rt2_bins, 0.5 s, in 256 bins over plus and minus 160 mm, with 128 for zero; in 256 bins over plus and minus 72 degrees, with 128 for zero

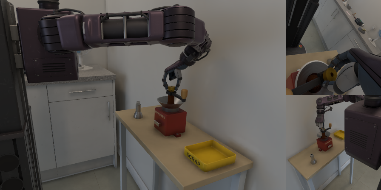R 478 -97 192, 0 1 -100, -58 81 0, 25, tips 14 19 104, 21 58 105, 5 57 105, -9 36 47, -18 35 42. Base. Camera 42 -771 386, 40 87 -28, 91 -41 1

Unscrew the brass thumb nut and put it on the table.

0 128 127 128 127 128 35 123 127 122 128 127 134 128 128 136 128 129 125 132 128 126 132 128 128 128
